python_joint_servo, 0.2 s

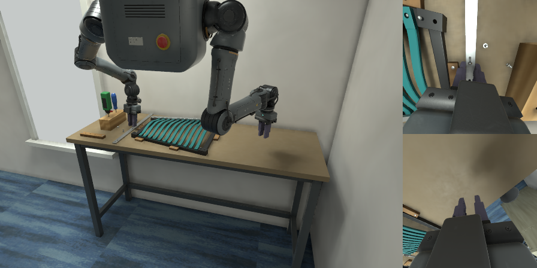R joints -14 -7 27 116 4 -99 7, 301 -392 114, 0 0 -100, -61 -79 0, 23. L joints 41 50 -70 73 -70 -22 -84, 398 390 37, -14 3 -99, 18 98 0, 21. Torso joints 585. Base. Camera -865 -393 641, 87 24 -42, 27 -96 0
right.servo_j([-0.253, -0.120, 0.468, 2.016, 0.064, -1.735, 0.116])
right.gripper.move(0.023)
left.servo_j([0.721, 0.867, -1.230, 1.280, -1.224, -0.377, -1.471])
left.gripper.move(0.021)
torso.move(0.585)
base.move(0.000, 0.000, 0.000)

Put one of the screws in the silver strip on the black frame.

right.servo_j([-0.252, -0.121, 0.469, 2.016, 0.064, -1.735, 0.115])
left.servo_j([0.715, 0.843, -1.241, 1.235, -1.193, -0.377, -1.500])
